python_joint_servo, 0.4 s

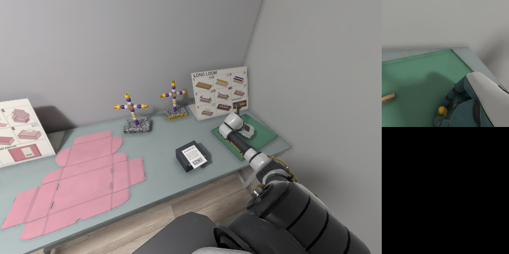R joints 8 47 78 3 -94 140, 350 -684 22, 30 -35 -89, -76 -65 0, 9, tips 15 29 124, 15 63 126, 6 43 75, -10 40 66, -22 39 59. Torso joints 305. Base. Head -35 41. Camera 91 -55 628, 57 -43 -70, -58 -81 4
arm.servo_j([0.131, 0.823, 1.365, 0.050, -1.634, 2.447])
arm.gripper.move(0.009)
arm.move_thumb(0.015, 0.029, 0.124)
arm.move_index(0.015, 0.063, 0.126)
arm.move_middle(0.006, 0.043, 0.075)
arm.move_ring(-0.010, 0.040, 0.066)
arm.move_little(-0.022, 0.039, 0.059)
torso.move(0.305)
base.move(0.000, 0.000, 0.000)
head.move(-0.619, 0.721)

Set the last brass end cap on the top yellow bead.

arm.servo_j([0.116, 0.857, 1.428, 0.086, -1.681, 2.450])
arm.gripper.move(0.000)
arm.move_thumb(0.015, 0.035, 0.123)
arm.move_index(0.016, 0.055, 0.124)
arm.move_middle(0.006, 0.043, 0.074)
arm.move_ring(-0.010, 0.041, 0.066)
arm.move_little(-0.021, 0.039, 0.059)
head.move(-0.621, 0.722)
